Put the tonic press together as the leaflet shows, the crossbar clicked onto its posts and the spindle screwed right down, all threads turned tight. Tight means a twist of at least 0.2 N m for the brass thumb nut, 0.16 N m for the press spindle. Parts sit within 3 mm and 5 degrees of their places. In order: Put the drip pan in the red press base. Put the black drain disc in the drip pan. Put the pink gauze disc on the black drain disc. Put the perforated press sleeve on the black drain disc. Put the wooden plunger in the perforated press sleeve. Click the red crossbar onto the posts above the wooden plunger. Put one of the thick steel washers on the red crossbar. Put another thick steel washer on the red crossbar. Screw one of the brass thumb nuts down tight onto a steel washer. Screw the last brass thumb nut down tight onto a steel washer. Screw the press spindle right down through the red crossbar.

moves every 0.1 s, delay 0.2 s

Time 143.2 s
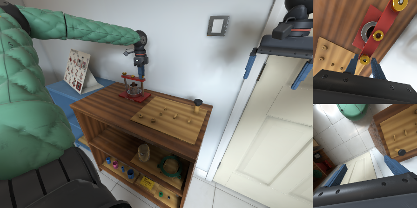C532 R585540346500600500427500568110e657504244 L475574450500600500514500599038e380496368

L500498498501445500500e525473498
L500497498501445500500
L500497498500446500500e529473498
L500498498500445500500
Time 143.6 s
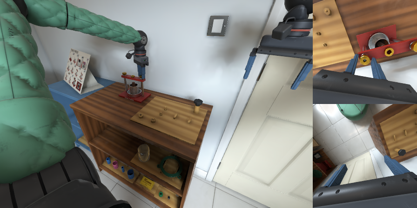C532 R585540347500600500427500568110e657504244 L475574450499600500438499578038e388483365

L500498499501446500500e533474498
L500498499501445500500
L500497498500446500500e539474497
L499498498500447500500
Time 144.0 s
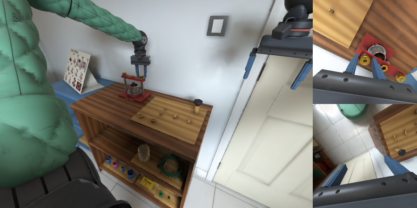C532 R585540347500600500427500568110e657504244 L475575450499600500400499509038e398471361

L500497498500451500480
Le509502507
L500498499501501500500e484520513
L499498499500528500500e471531517
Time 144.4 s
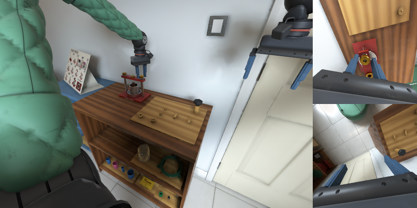C532 R585540347500600500427500568110e657504244 L475574450499600499422499437035e412460357

L499498499500546500500
L500498499500554499500e472536518
L500498499500558499500
L500498499500557499500e478536517
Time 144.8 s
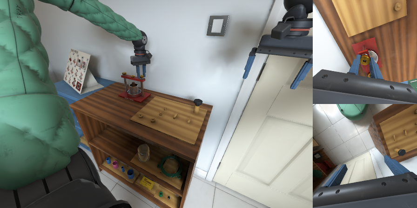C532 R585540347500600500427500568110e657504244 L475574450499600499408498462027e401468360

L500498499500557499500
L501498499500558499500e483535517
L501498499500558499500
L501498499500558499500e488533515
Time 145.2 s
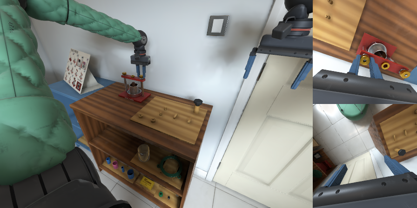C532 R585540347500600500427500568110e657504244 L475574450499600500410499543027e389482364

L501498499500556499500
L501498499500557499500
L501498499499558499500e495527512
L501498499499557499500
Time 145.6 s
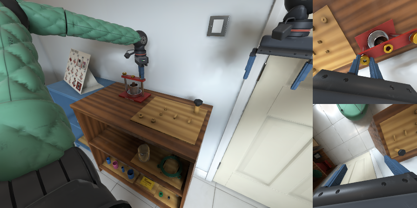C532 R585540346500600500427500568110e657504244 L475574450499600500471499596027e381495368

L501498499500557499500
L501498498500556499500
L500498498499557499500e501516509
L501498498499558499500
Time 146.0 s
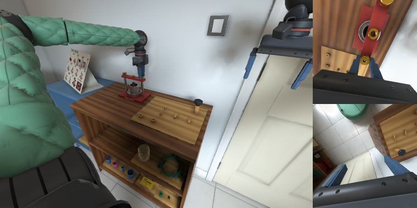C532 R585540346500600500427500568110e657504244 L475574450499600500552500585027e377506371

L501497498500558499500
L500497498500557499500
L500497498500557499500
L500497498500557499500
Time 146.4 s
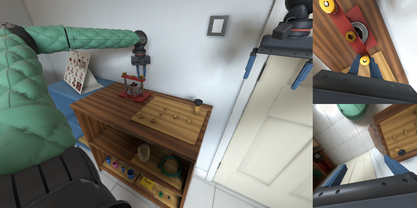C532 R585540346500600500427500568110e657504244 L475574450500600500598500519027e375514373

L500497498499555499500
L500497498499537499500
L500497498500515500500
hold
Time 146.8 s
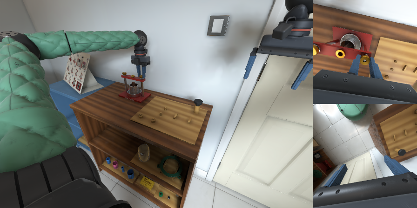C532 R585540346500600500427500568110e657504244 L475574450499600499580500440027e374519374

hold
L500497498500492500511
L500497498500482500500
L500498498500466500500
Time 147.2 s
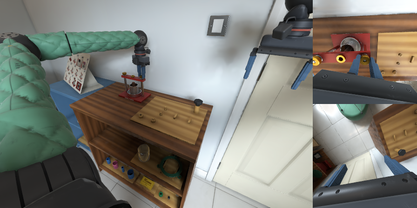C532 R585540346500600500427500568110e657504244 L475574450499600499571500430027e374520374

L499499499501452500500
L499498499501445500500
L499498498500444500500
L500497498500443500500e511479500
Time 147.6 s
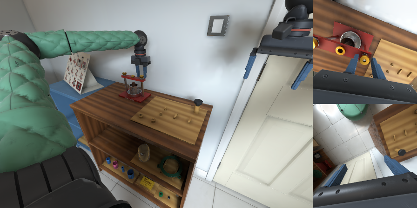C532 R585540346500600500427500568110e657504244 L475574450500600499595500470038e374518374

L500498498500445501500
L500497498501444501500
L499498499501444501500
L499498499501444500500e514477499
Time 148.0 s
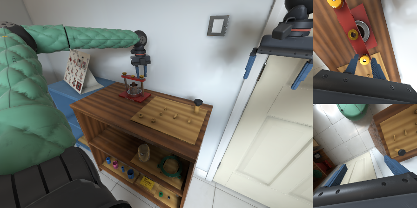C532 R585540346500600500427500568110e657504244 L475574450500600499587500550038e375511372

L499498498500444500500
L500497498500445501500
L500497498500444501500e518474499
L500498498501444500500
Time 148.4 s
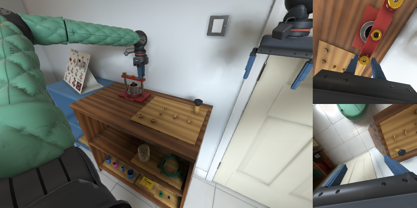C532 R585540347500600500427500568110e657504244 L475574450499600500522500598038e378502370

L500498498501444500500e520474498
L499498498500443501500
L500497499500444501500e526472498
L500498499501444500500
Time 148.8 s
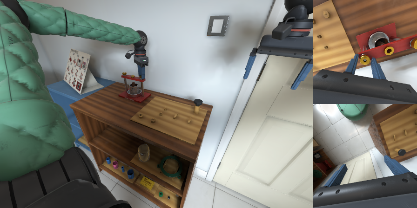C532 R585540347500600500427500568110e657504244 L475575450499600500443500582038e383491367

L500498498501444500500e528472497
L499497498500445500500
L500497498501443501500e535471497
L500498499501443501500e538472497
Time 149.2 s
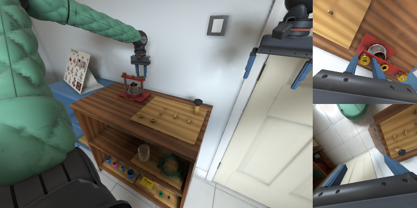C532 R585540347500600500427500568110e657504244 L475574450499600499401499513038e392478363

L501498499501449500481
L500497499500475500500e511498505
L499498498500506500500e487520513
L499498499500532499500
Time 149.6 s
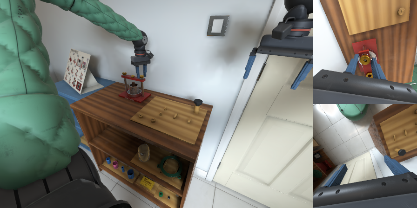C532 R585540347500600500427500568110e657504244 L475574451499600499423498436038e404465359

L499498499500548499500
L500498499500555499500e479535517
L500498499500558500490
L500498499500558500500e484534516
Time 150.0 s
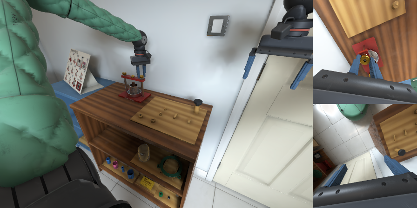C532 R585540347500600500427500568110e657504244 L475574450499600499406499467026e394475362

L500498499500558499500
L500498499499556499500e489531514
L500498499499556499500
L500498499500557499500
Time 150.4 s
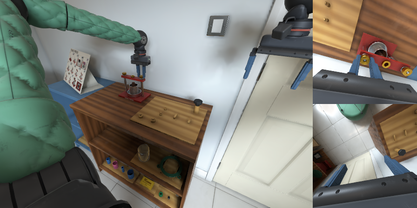C532 R585540347500600500427500568110e657504244 L475574450498600500413499549026e384488366

L500498499500556499500e494526512
L500498499500556499500
L500498499500556499500
L500498499499556499500
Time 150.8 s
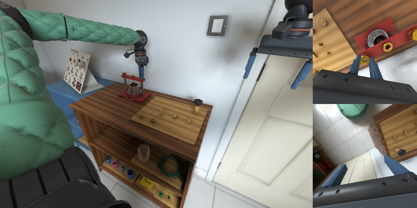C532 R585540346500600500427500568110e657504244 L475574450499600500477500597026e379500369

L500498499499556499500e501516509
L500498499500556499500
L500498499500558500500
L500498499500556500500
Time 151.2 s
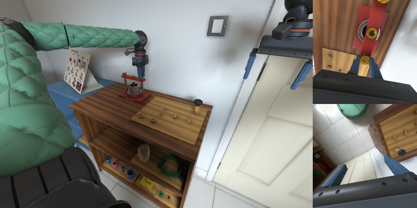C532 R585540347500600500427500568110e657504244 L475575450500600500556501583026e376510372

L500498499500556499500
L500498499499556499500
L500498499499557499500
L500498499500557499500
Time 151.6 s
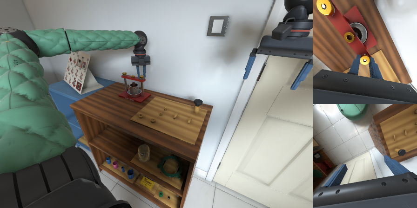C532 R585540347500600500427500568110e657504244 L475575450500600500599501514026e374517373

L500498499500552499500
L500497499500533499500
L500497499500513499500
hold
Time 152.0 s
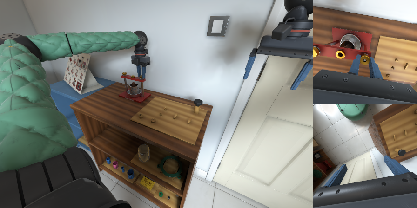C532 R585540347500600500427500568110e657504244 L475575450499600499578500438026e374521375

hold
L500498498500500500500
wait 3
L500498498500492499512
L500498498500482499500
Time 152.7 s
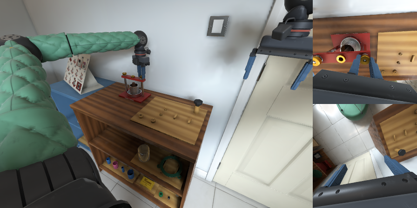C532 R585540346500600500427500568110e657504244 L475575450499600499570500429026e374521375

L500498498500466500500
L500498499501452501500
L500497499501445501500
L499498498500445500500
